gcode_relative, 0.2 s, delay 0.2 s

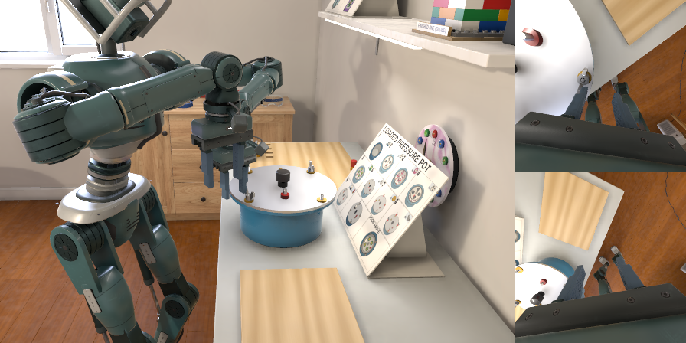R 444 -202 294, 0 0 -100, -51 -86 0, 58. L 378 -7 164, 0 0 -100, -45 -89 0, 45. Base. Camera 788 -902 635, -33 86 -39, 93 37 1

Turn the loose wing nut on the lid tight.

T2 G91 G1 X20.0 Y-6.1 Z-0.2 A0.2 B-0.2 C5.1 S45.6
